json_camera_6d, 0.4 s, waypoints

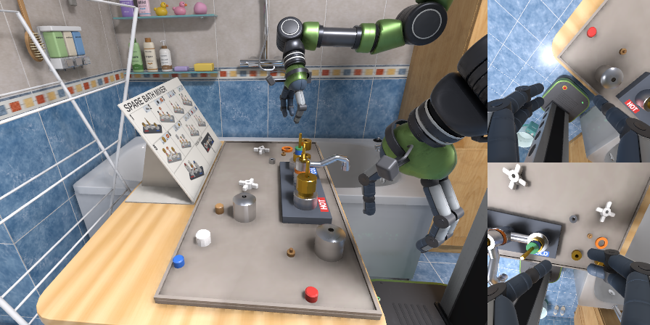R 148 -137 834, 1 88 47, -21 -45 87, 49, tips 0 -33 136, 12 34 138, -12 33 136. L 230 89 412, 2 90 43, -52 -36 77, 74, tips 0 46 145, 12 -45 146, -12 -45 147. Base. Camera 406, -3 -90 -43
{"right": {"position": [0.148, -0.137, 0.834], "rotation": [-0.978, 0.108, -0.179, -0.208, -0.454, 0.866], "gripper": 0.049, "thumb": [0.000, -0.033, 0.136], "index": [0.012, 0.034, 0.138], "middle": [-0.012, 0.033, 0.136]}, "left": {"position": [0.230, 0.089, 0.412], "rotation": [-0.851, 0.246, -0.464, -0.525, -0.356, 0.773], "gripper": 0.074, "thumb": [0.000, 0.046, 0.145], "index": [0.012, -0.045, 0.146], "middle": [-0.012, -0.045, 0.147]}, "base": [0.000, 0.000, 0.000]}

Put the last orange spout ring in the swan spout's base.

{"right": {"position": [0.150, -0.112, 0.968], "rotation": [-0.998, 0.046, -0.041, -0.057, -0.455, 0.889], "gripper": 0.042, "thumb": [0.000, -0.030, 0.129], "index": [0.012, 0.030, 0.131], "middle": [-0.012, 0.030, 0.130]}, "left": {"position": [0.231, 0.089, 0.412], "rotation": [-0.852, 0.239, -0.467, -0.524, -0.355, 0.774], "gripper": 0.074, "thumb": [0.000, 0.046, 0.145], "index": [0.012, -0.045, 0.146], "middle": [-0.012, -0.046, 0.146]}, "base": [0.000, 0.001, 0.000]}
